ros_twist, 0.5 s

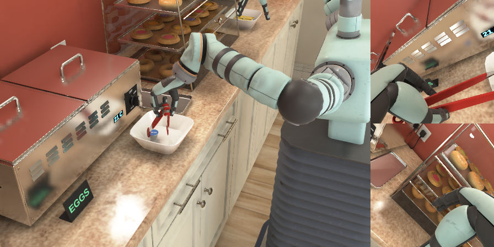R 360 -105 299, 0 0 -100, 100 0 0, 81, tips 13 -10 103, 18 89 104, 3 90 105. L 436 449 206, -2 3 -100, -84 -54 1, 12, tips 13 -22 105, 12 -55 106, 6 -38 53. Camera 7 1293 806, 33 -76 -56, -92 -40 0

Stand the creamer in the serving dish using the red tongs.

right_twist: {linear: {x: 0.001, y: 0.001, z: 0.000}, angular: {x: 0.00, y: 0.00, z: 0.00}}
right_gripper: {position: 0.081}
right_thumb: {thumb_x: 0.000, thumb_y: 0.000, thumb_z: 0.000}
right_index: {index_x: 0.000, index_y: 0.000, index_z: 0.000}
right_middle: {middle_x: 0.000, middle_y: 0.000, middle_z: 0.000}
left_twist: {linear: {x: 0.028, y: -0.139, z: 0.064}, angular: {x: -0.02, y: -0.05, z: 0.40}}
left_gripper: {position: 0.000}
left_thumb: {thumb_x: 0.000, thumb_y: -0.002, thumb_z: -0.001}
left_index: {index_x: 0.000, index_y: 0.000, index_z: 0.000}
left_middle: {middle_x: 0.000, middle_y: 0.000, middle_z: 0.000}
